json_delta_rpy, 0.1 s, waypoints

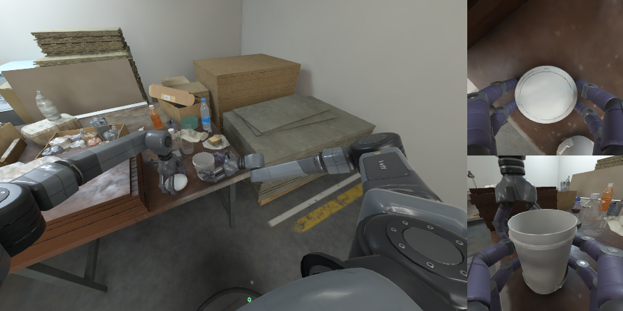R 700 -170 66, 54 80 -26, 83 -56 0, 82, tips 22 -51 176, 22 50 176, -22 47 176, -22 -51 175. L 718 -4 17, 0 0 -100, 83 -56 0, 103, tips 23 64 176, 22 -59 176, -22 -61 176, -22 64 175. Camera 125 -38 657, 67 -34 -66, -45 -89 0

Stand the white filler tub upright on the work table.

{"right": {"position": {"x": 0.0, "y": 0.1, "z": -12.0}, "rotation": {"roll": 0.0, "pitch": 0.0, "yaw": -0.1}, "grip": 0.44, "thumb": {"thumb_x": 0.1, "thumb_y": 13.3, "thumb_z": -1.3}, "index": {"index_x": 0.0, "index_y": -24.3, "index_z": -3.0}, "middle": {"middle_x": 0.0, "middle_y": -23.3, "middle_z": -4.2}, "ring": {"ring_x": 0.0, "ring_y": 25.2, "ring_z": -3.5}}, "left": {"position": {"x": -0.9, "y": 0.7, "z": -2.7}, "rotation": {"roll": -0.1, "pitch": 0.0, "yaw": -0.2}, "grip": 0.89, "thumb": {"thumb_x": -0.5, "thumb_y": 11.7, "thumb_z": 0.0}, "index": {"index_x": 0.0, "index_y": -20.7, "index_z": -0.4}, "middle": {"middle_x": 0.0, "middle_y": -19.1, "middle_z": -0.4}, "ring": {"ring_x": 0.0, "ring_y": 16.8, "ring_z": 0.1}}}
